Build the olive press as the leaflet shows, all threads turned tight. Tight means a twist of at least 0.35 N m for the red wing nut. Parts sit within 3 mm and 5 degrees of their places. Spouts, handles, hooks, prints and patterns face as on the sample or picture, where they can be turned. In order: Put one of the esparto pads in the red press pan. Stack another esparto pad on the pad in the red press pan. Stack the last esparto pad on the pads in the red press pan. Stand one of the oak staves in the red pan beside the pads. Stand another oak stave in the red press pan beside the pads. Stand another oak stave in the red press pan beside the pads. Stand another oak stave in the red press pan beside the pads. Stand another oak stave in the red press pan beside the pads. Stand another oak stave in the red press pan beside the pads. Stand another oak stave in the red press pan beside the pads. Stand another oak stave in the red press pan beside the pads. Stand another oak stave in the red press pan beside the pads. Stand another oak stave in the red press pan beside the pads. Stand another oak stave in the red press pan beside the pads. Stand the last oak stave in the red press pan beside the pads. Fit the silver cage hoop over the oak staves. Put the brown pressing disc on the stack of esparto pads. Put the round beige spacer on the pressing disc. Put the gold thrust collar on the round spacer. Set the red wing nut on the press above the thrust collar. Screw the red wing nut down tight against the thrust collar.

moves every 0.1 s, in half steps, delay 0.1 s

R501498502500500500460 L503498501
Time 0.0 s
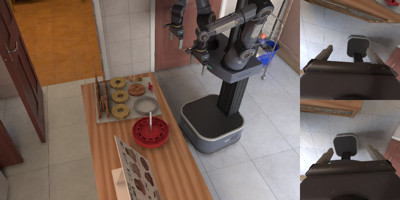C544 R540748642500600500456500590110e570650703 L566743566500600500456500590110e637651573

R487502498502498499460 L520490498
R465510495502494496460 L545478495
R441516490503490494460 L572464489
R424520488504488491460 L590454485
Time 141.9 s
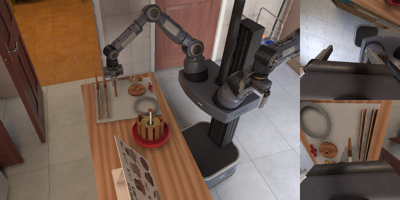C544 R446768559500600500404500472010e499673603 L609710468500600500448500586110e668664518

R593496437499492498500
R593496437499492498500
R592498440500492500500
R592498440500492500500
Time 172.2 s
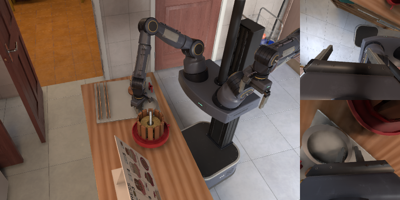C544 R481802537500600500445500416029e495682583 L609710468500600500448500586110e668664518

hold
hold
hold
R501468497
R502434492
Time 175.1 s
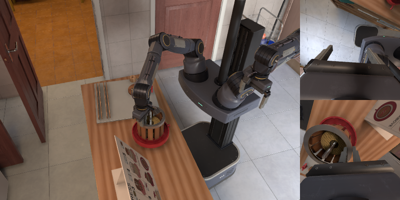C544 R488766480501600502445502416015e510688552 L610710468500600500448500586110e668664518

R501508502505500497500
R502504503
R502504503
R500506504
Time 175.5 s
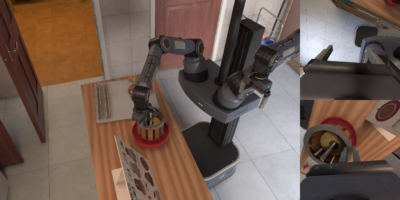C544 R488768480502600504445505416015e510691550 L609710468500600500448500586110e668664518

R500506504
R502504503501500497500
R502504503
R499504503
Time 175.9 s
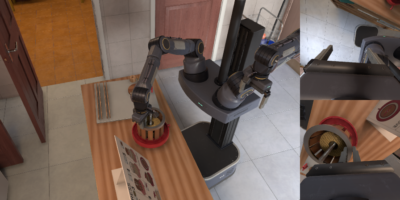C544 R488770480503600504445505416015e509692550 L609710468500600500448500586110e668664518

hold
R502496503
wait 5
R499498503500500500510
R499498503500500500506
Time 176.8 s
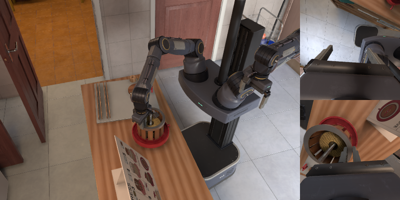C544 R488770480503600504445505416015e509692550 L609710468500600500448500586110e668664518

hold
hold
R502500503
hold
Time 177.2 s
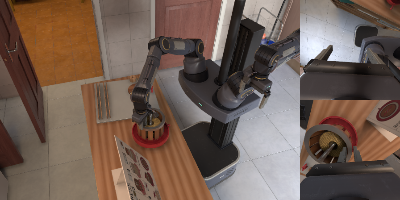C544 R488770480503600504445505416021e509692550 L609710468500600500448500586110e668664518

hold
R500494504
R494470510501500502500
R487448521502500503500
R464458550502500508500
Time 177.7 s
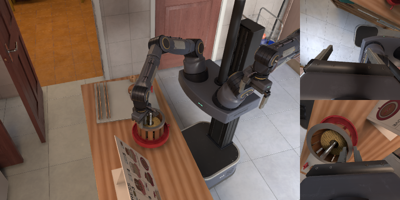C544 R487766481502600505445505416021e509691550 L609710468500600500448500586110e668664518

R444484583506500510500
R433498601507500512500
R441504601508500514500
R451510607507500517500
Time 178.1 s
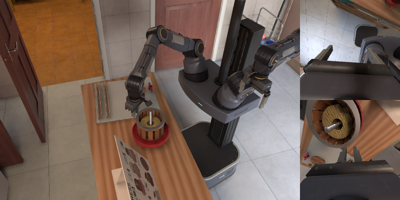C544 R475763498494599509445504417021e507683561 L609710468500600500448500586110e668664518

R466516610506500515532
R480522613508500514500
R489528613508500514500
R500530613508500514500
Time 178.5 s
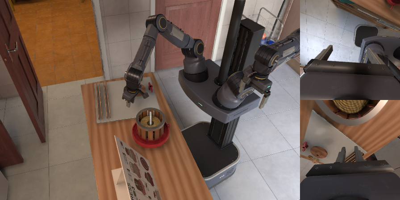C544 R469768521483598514445503417035e506674574 L609710468500600500448500586110e668664518

R507532612508500514500
R509534608508500514500
R510536610507500512500
R513536610507500512500
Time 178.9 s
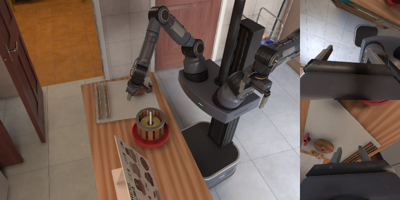C544 R470775544474594520444502417053e509667584 L609710468500600500448500586110e668664518

R513536610508500514500
R512534606508498514500
R511534607508498514500
R510534610508500514500e498500508
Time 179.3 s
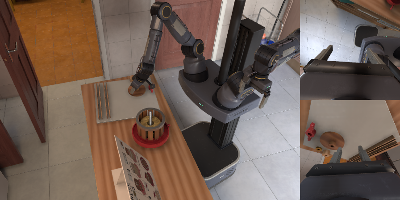C544 R472783568464590524445501416053e513663589 L609710468500600500448500586110e668664518

R509534603507500512500
R505530589506500510500
R499524567505500509500
R498512536
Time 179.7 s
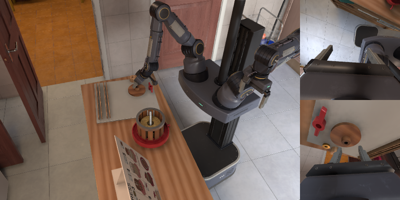C544 R474790588457586528445500416053e511664590 L609710468500600500448500586110e668664518

hold
hold
hold
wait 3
R500500500
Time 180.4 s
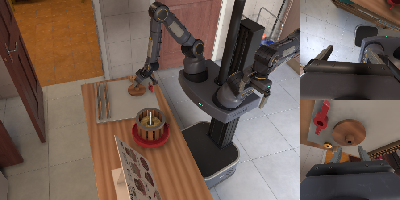C544 R474791590456585529445500416053e509665590 L609710468500600500448500586110e668664518

hold
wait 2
R501516502
R503534501
R502538499
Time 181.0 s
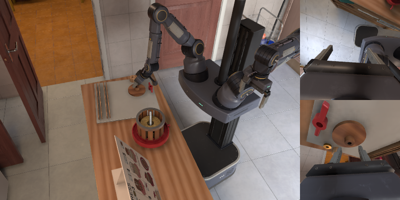C544 R474793590456585529445500417053e508666589 L610710468500600500448500586110e668664518

R503532501
R501520502
R501510502
hold
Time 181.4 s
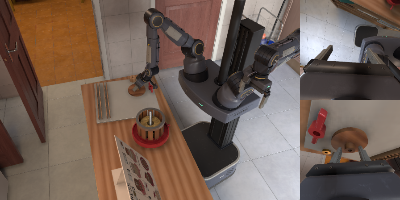C544 R474799590456585529445500417053e503672586 L609710468500600500448500586110e668664518

hold
R500500500500500500460
R500500500500500500460
R503500501500500500460
R503498501
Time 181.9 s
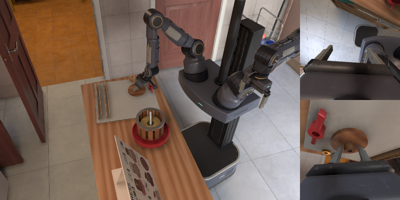C544 R474800590456585529445500417053e503673586 L609710468500600500448500586110e668664518

hold
R501498502500500500460
hold
hold
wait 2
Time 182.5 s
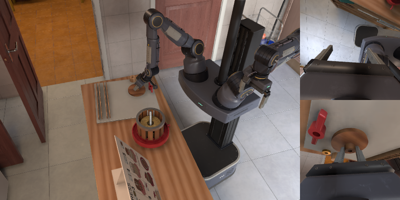C544 R474800590456585529445500416034e503673586 L609710468500600500448500586110e668664518

hold
R501472495
R504444486
R513430458
R520434431
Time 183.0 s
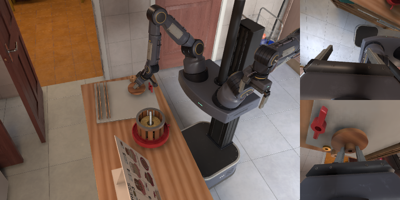C544 R474792588456585529445500417034e507668587 L609710468500600500448500586110e668664518

R523438411
R523444411
R523446411
R523444411
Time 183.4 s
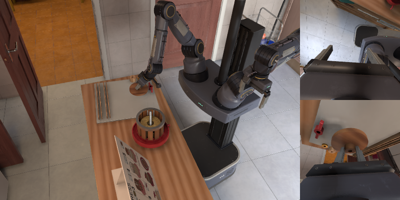C544 R479780570456585529445500416034e517661586 L609710468500600500448500586110e668664518

R523442408
R524444410
R523446411
R523444411
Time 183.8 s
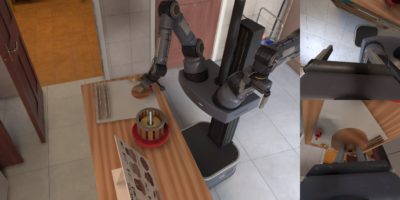C544 R484768550456585529445500417034e522658582 L609710468500600500448500586110e668664518

R524444410
R524444410
R523446411
R523448411
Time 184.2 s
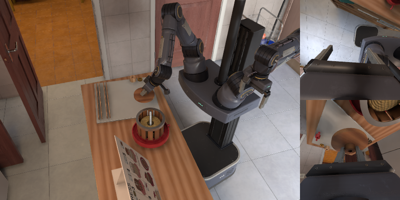C544 R489756530456585530445501417034e525659576 L609710468500600500448500586110e668664518

R522450406
R523456408
R524472405
R524488405
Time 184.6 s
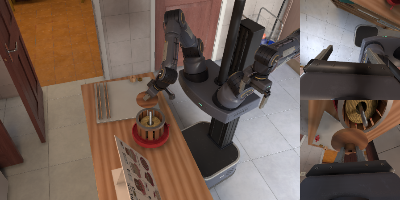C544 R493746510456585530445501417034e528663565 L609710468500600500448500586110e668664518

R520508426
R513522454
R504518479
hold
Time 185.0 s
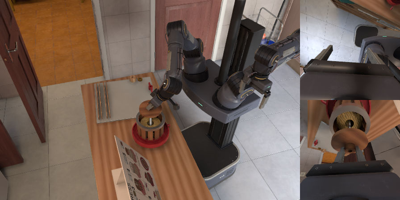C544 R497749495456585530445501417034e531671552 L609710467500600500448500586110e668664518

hold
hold
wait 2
R502496503
hold
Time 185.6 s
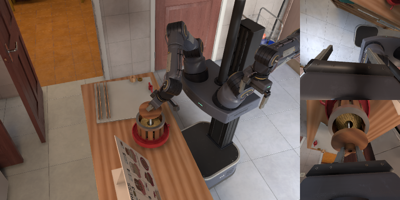C544 R497749495456585529445500416034e531672551 L610710468500600500448500586110e668664518

R500496504
R500498504
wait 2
R501522502
R502546503
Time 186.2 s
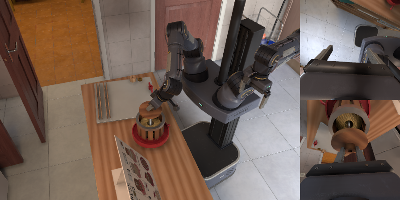C544 R497749495456585529445500416034e531672551 L610710468500600500448500586110e668664518

R500564504
R499566503
R501568502
R502566503
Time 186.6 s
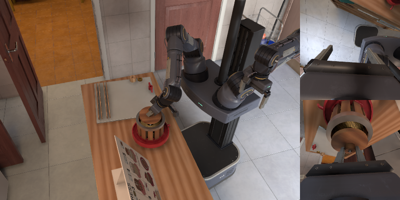C544 R497761495456585529445500416034e529676547 L609710468500600500448500586110e668664518

R502550503
R502534503500500500512
R501516502
hold
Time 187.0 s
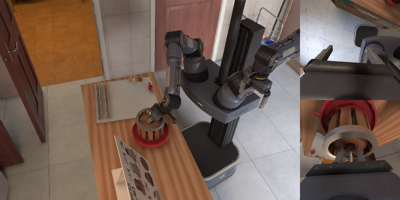C544 R497773495456585530445500417034e529681544 L609710468500600500448500586110e668664518

hold
hold
hold
hold
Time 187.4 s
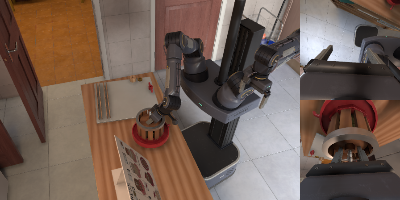C544 R497774495456585530445501417046e528681543 L609710468500600500448500586110e668664518

hold
R499468503
R495442507
R467444523
R436466546
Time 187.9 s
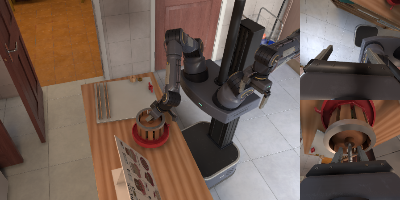C544 R496766496456585529445500416046e529678545 L610710468500600500448500586110e668664518

R414484559
R410492561
R414500563
R419502567
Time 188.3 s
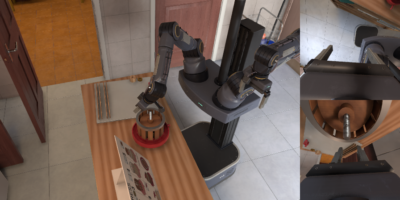C544 R478764508456585530445501417046e522674555 L609710468500600500448500586110e668664518

R426506580
R437510587498500501517
R453514594e474482559
R467518602500500500500
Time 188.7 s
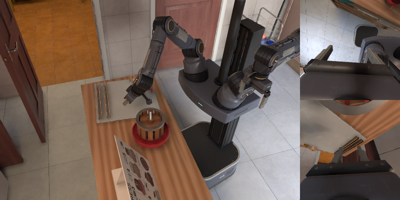C544 R463766525456585529445500416046e515671565 L609710468500600500448500586110e668664518

R481522603
R493524603
R502524603
R508526606
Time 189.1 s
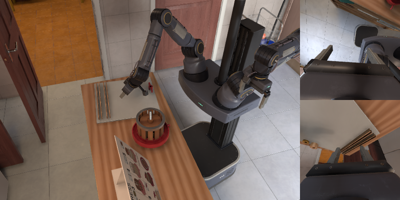C544 R459771547456585529445500416063e512667577 L609710468500600500448500586110e668664518

R512528606
R513528603
R513528603
R513528603
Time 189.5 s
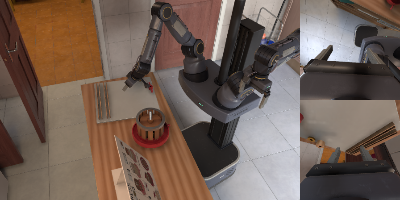C544 R462777569456585529445500416063e513663587 L609710468500600500448500586110e668664518

R512528601
R511528604
R512528601
R513528603
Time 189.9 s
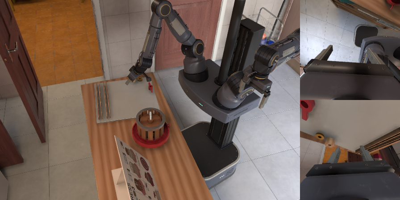C544 R464783591456585529445500416063e513662594 L609710468500600500448500586110e668664518

R510530605
R505530601
R500526581
R496518558
